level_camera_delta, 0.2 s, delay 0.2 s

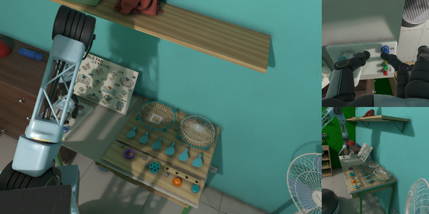R -377 1044 864, -2 100 -3, -49 -4 -87, 29, tips 0 -27 176, 30 117 164, 0 25 178, -30 116 164. Camera 1151, 10 71 70, 99 -14 0

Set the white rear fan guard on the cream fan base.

R509499503500502500501t500499500i500508494m500500500r500508493
